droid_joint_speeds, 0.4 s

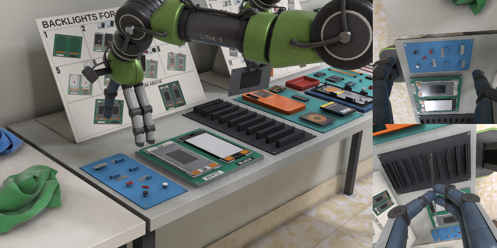R joints -25 -6 105 -21 -66 -144, 457 -79 970, -1 2 -100, -99 12 1, 0, tips 0 -7 144, 12 6 146, -12 6 146. L joints 21 -12 105 22 -59 145, 430 319 934, -1 0 -100, 99 -15 -1, 126, tips 0 75 145, 12 -74 147, -12 -74 147. Torso joints 812. Base. Camera -379 924 1366, 67 -63 -39, -68 -73 3

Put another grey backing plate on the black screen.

[-0.27, 0.20, -0.19, -0.30, -0.49, 0.87, 1.00, 0.000, 0.000, 0.000, 0.000, 0.000, 0.000, 0.000, 0.000, 0.000, 0.00, 0.00, 0.01, 0.00, 0.00, 0.00, 0.00, 0.000, 0.000, 0.000, 0.000, 0.000, 0.000, 0.000, 0.000, 0.000, 0.000, 0.000, 0.000, 0.000]
